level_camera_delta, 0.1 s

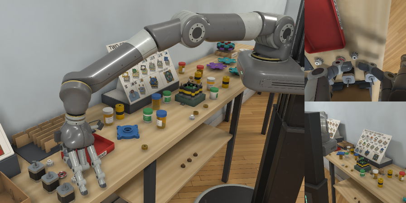R -246 596 710, -11 99 -9, 65 0 -76, 14, tips 0 -20 158, 30 125 157, 0 17 160, -30 123 159. Base. Camera 647, 1 44 90, 100 -1 0

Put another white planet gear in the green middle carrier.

R500515501500500500501t500500500i500500500m500500500r500503497 B500500500
